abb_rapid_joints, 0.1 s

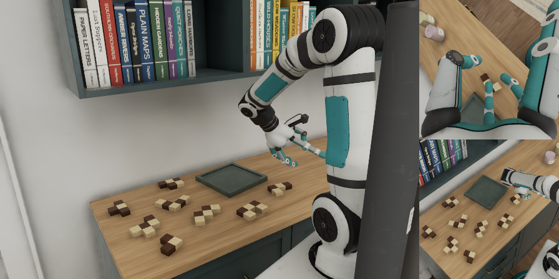R joints 21 2 121 -44 67 -66, 376 -294 170, -27 -58 -77, 31 70 -64, 51, tips 0 -36 146, 113 -37 129, 19 26 146, -19 26 146, -112 -36 129. Torso joints 616. Base. Camera -170 560 564, 72 -62 -32, -66 -75 -4
MoveAbsJ [21.2,2.3,121.3,-43.8,67.1,-65.5], vmax, fine, tool0;
g_MoveTo 50.6;
Set_thumb [0.0,-35.6,146.3];
Set_index [113.2,-37.0,128.8];
Set_middle [19.3,25.8,146.4];
Set_ring [-19.3,25.7,146.4];
Set_little [-112.4,-36.4,129.3];
Set_torso [616.4];
Set_base [0.0,0.0,0.0];

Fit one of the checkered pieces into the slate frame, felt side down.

MoveAbsJ [23.7,4.7,118.6,-37.6,66.4,-58.6], vmax, fine, tool0;
g_MoveTo 47.7;
Set_thumb [0.0,-33.9,146.5];
Set_index [112.7,-36.5,129.2];
Set_middle [19.0,25.2,146.2];
Set_ring [-18.1,24.9,146.3];
Set_little [-112.5,-36.7,129.0];
Set_base [0.1,0.0,0.0];
